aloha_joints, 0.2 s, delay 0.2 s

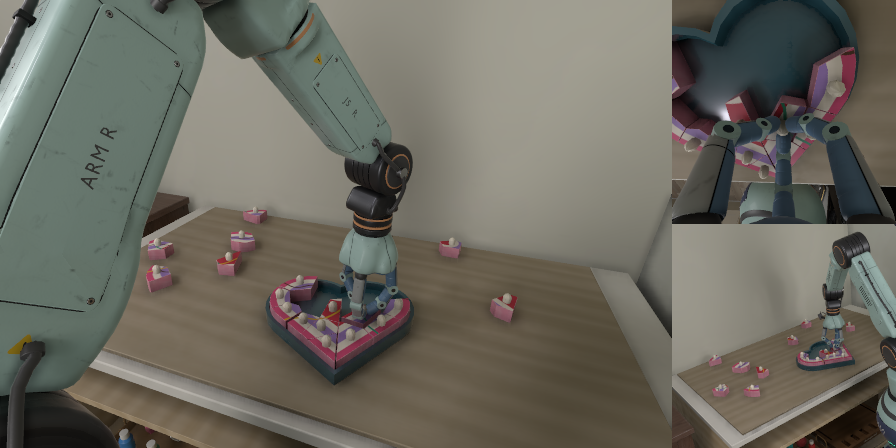R joints 88 29 108 19 45 92, 5 -474 59, 4 1 -100, -97 23 -3, 8, tips 0 -13 144, 10 5 143, -11 5 143. Torso joints 163. Base. Camera -280 -14 452, 55 -73 -40, -79 -61 2
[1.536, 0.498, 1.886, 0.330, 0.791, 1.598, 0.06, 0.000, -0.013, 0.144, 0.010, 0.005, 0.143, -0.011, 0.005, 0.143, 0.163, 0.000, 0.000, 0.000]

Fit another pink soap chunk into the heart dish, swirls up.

[1.538, 0.505, 1.899, 0.337, 0.772, 1.587, 0.00, 0.000, 0.004, 0.134, -0.010, -0.006, 0.129, 0.011, -0.005, 0.128, 0.163, 0.000, 0.000, 0.000]
